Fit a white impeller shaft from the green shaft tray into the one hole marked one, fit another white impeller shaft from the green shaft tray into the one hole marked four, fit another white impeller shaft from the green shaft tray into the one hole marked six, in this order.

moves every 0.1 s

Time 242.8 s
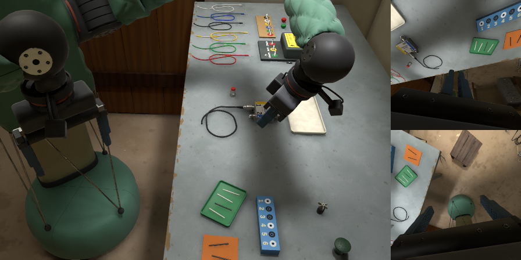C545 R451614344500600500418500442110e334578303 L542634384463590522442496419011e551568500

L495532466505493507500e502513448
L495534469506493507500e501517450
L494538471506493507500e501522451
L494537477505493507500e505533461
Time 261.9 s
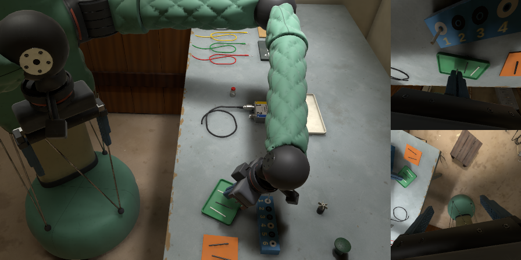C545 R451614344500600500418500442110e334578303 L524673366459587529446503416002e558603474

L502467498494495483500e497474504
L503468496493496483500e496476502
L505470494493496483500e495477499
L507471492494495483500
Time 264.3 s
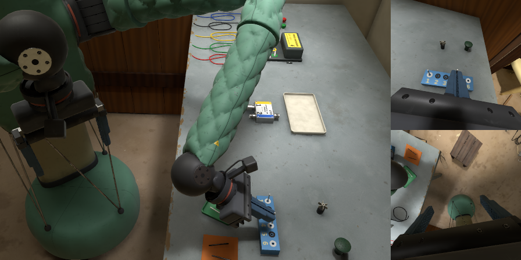C545 R451614344500600500418500442110e334578303 L546666345579560492490500401002e546577456

L500498501
hold
hold
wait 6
L498501501
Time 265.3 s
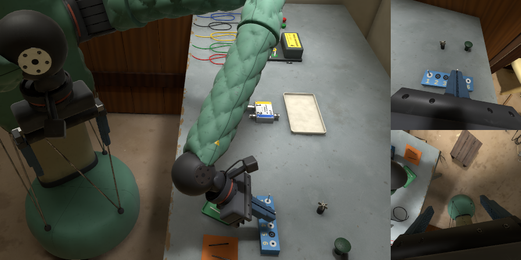C545 R451614344500600500418500442110e334578303 L546666345579560492490500401002e546577456

L498504501
L499504500
L499502500
L499501501
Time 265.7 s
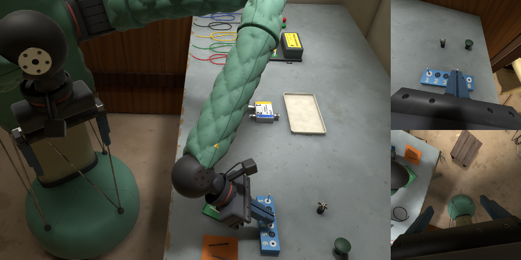C545 R451614344500600500418500442110e334578303 L546668345579560492490500401002e546579455

L499501501e502513495
L499501501e504518496
Le504517496
L499500500500500499500e502512495
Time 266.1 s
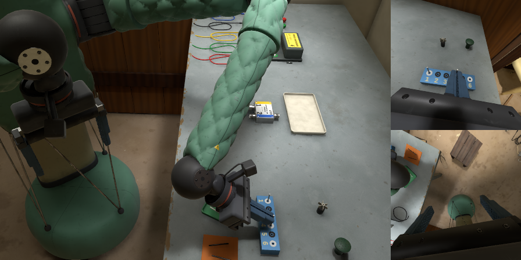C545 R451614344500600500418500442110e334578303 L546669345579561492490500401002e548583456

L499501500
hold
hold
L499499501
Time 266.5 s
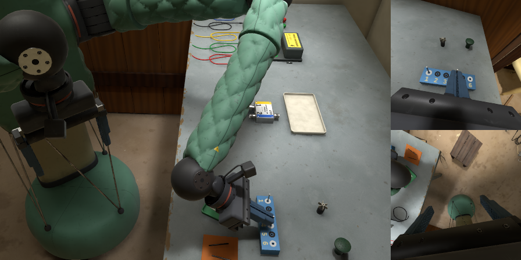C545 R451614344500600500418500442110e334578303 L546669345580560492490500401002e548584456

L499502501
L499506501
L499506500
L499504500
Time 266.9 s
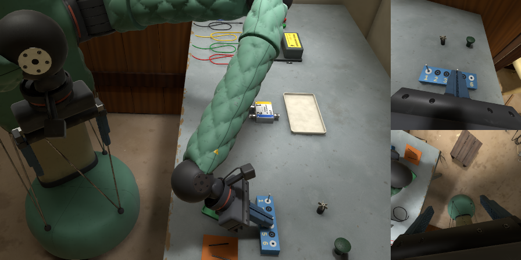C545 R451614344500600500418500442110e334578303 L546672345580560492490500401002e548585455

L499502501
hold
hold
hold
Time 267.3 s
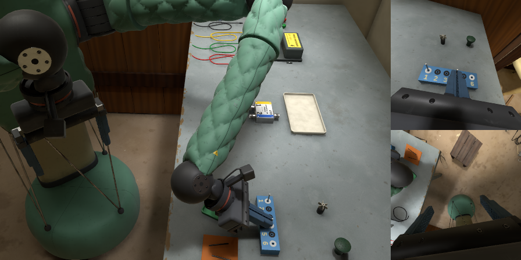C545 R451614344500600500418500442110e334578303 L546672345580560492490500401002e549586455

L499500500500500501509
hold
hold
hold
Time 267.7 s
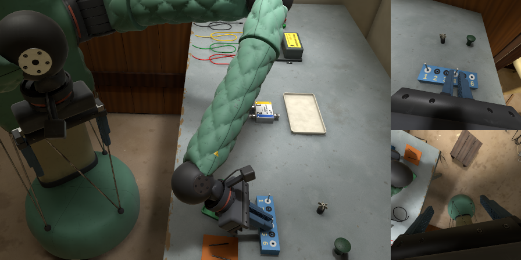C545 R451614344500600500418500442110e334578303 L546673345579560492490500401011e549586455

L499497501
hold
hold
hold
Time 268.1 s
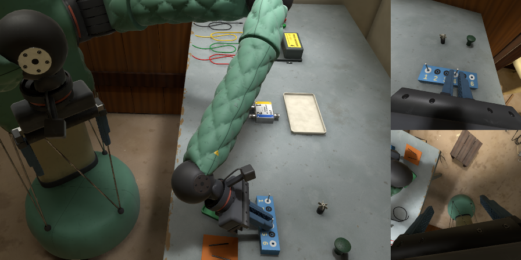C545 R451614344500600500418500442110e334578303 L546673345579560492490500401011e549586455

hold
L498498501501500502500
L497496501502501505500
L495494501504503509500
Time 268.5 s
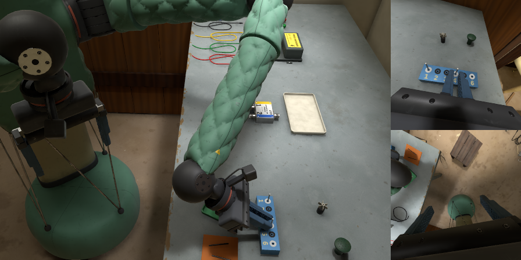C545 R451614344500600500418500442110e334578303 L546673345578562492490501401011e549586456

L493492502505504513500e502500506
L492492503506504516500e503501508
L491491502507504517500e503503507
L491492502507504517500e503504505
